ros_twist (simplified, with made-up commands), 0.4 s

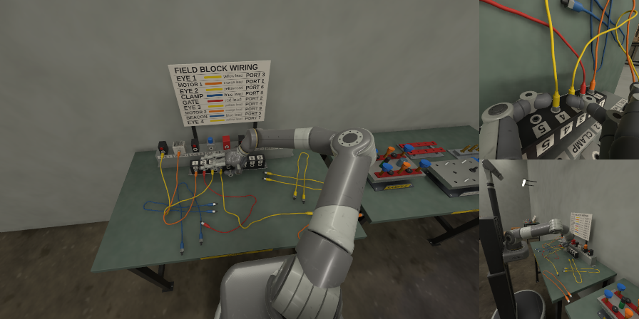R 644 155 53, 3 60 -80, 2 80 60, 24, tips 0 -25 158, 30 124 157, 0 22 160, -30 124 157. Base. Head -8 47. Camera 20 145 816, 67 -9 -73, -14 -99 0

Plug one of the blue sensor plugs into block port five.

twist: {linear: {x: -0.121, y: 0.023, z: 0.095}, angular: {x: -0.29, y: 0.03, z: -0.46}}
gripper: {position: 0.024}
thumb: {thumb_x: 0.000, thumb_y: 0.000, thumb_z: 0.000}
index: {index_x: 0.000, index_y: 0.000, index_z: 0.000}
middle: {middle_x: 0.000, middle_y: 0.000, middle_z: 0.000}
ring: {ring_x: 0.000, ring_y: 0.000, ring_z: 0.000}
cmd_vel: {linear: {x: 0.000, y: 0.000}, angular: {z: 0.000}}
head: {pan: 0.00, tilt: 0.00}
